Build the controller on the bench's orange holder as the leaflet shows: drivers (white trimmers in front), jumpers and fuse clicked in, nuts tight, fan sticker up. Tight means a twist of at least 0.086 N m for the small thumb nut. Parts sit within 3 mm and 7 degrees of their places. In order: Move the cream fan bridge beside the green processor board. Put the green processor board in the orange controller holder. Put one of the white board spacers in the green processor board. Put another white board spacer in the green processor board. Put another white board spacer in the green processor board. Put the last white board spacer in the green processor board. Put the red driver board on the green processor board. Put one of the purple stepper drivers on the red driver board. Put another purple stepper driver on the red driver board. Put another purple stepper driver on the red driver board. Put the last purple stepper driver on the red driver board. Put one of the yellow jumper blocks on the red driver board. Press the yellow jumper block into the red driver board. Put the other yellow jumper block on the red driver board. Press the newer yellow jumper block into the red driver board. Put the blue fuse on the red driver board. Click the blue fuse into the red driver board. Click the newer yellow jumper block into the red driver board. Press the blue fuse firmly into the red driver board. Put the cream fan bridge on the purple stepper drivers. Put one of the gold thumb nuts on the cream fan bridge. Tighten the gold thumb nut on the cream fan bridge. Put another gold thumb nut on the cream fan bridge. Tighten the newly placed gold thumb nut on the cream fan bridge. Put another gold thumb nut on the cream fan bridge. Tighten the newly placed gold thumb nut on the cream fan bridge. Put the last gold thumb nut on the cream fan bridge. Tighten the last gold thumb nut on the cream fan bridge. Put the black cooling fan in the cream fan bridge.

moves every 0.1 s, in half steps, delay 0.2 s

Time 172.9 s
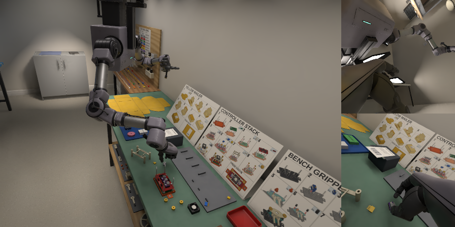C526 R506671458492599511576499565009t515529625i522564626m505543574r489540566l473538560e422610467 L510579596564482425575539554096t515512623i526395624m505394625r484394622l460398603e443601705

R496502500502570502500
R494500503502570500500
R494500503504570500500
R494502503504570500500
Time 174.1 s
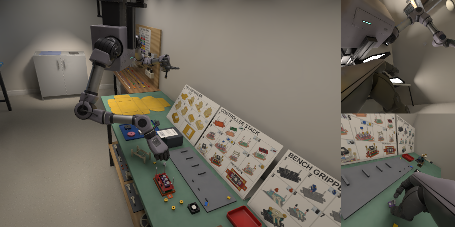C526 R503671459516598514564500423009t515529625i522564626m505543574r489540566l473538560e398622487 L510579596564482425575539554096t515512623i526395624m505394625r484394622l460398603e443601705

R497502504500570498500
R497502504500572498500
R497502504500570498500
R497502504500562498500
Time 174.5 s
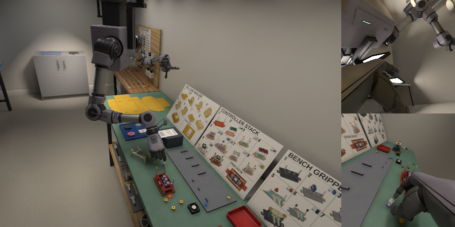C526 R502671460524597505517501402009t515529625i522564626m505543574r489540566l473538560e406630502 L510579596564482425575539554096t515512623i526395624m505394625r484394622l460398603e443601705

R497502504500556500500
R499506504500540500500
R500508502500524500500
R498506500
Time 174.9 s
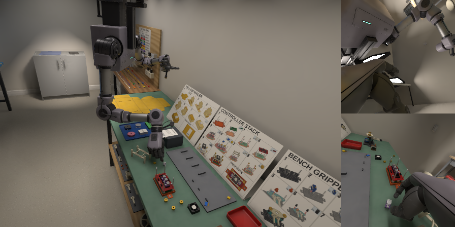C526 R502671460526596495474502403009t515529625i522564626m505543574r489540566l473538560e417633512 L510579596564482425575539554096t515512623i526395624m505394625r484394622l460398603e443601705

hold
hold
R507510493500496502500
R515520488500494502500
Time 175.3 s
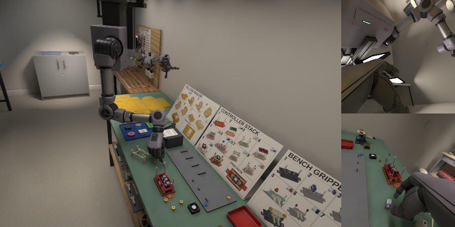C526 R502672460526596493467502406009t515529625i522564626m505543574r489540566l473538560e420633513 L510579596564482425575539554096t515512623i526395624m505394625r484394622l460398603e443601705

R515520490
R509516495t500503500i500496500
R504512500t500506500i499493500
R502506500i499493500
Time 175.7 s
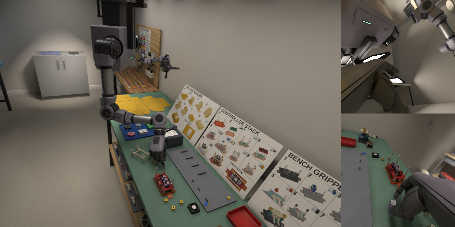C526 R504675459525597494470502405009t515529625i522564626m505543574r489540566l473538560e422633512 L510579596564482425575539554096t515512623i526395624m505394625r484394622l460398603e443601705

R502502500t500506499i499492499
Rt500506500i500497499
Rt500505499i499493498
Rt502512496i499486495m500500498r500500498l500500498
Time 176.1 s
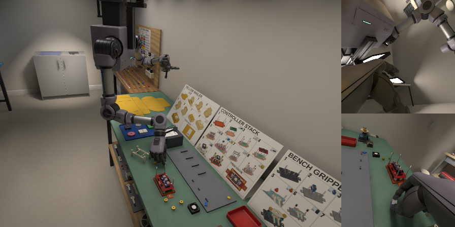C526 R505677458525597494470502405001t515534625i521557627m505543574r489540566l473538560e423633512 L510579596564482425575539554096t515512623i526395624m505394625r484394622l460398603e443601705

Rt502519493i498479491m500500497r500500497
R500492500t503521492i498478490m500500497l500500497
R500476500500496498500t503522492i498478490m500500497r500500497
R499454494499486492500t506521492m500500497r500500497l500500498
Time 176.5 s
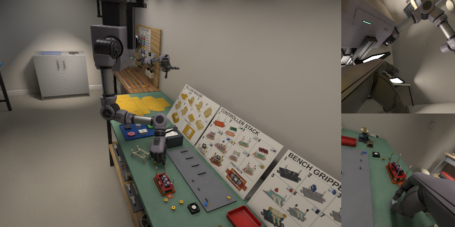C526 R505676458525597494470502405000t513535625i521556626m505543572r489540564l473538558e423633512 L510579596564482425575539554096t515512623i526395624m505394625r484394622l460398603e443601705

R497438488499474492500t506515495i499484494m500500497l500500498
R498426480498454496500t507510497i499490496m500500497r500500497l500500498
R501422476495436505500i499489496m500500497l500500498
R503422471490422515500t505513496i499486494m500500497r500501497l500501498
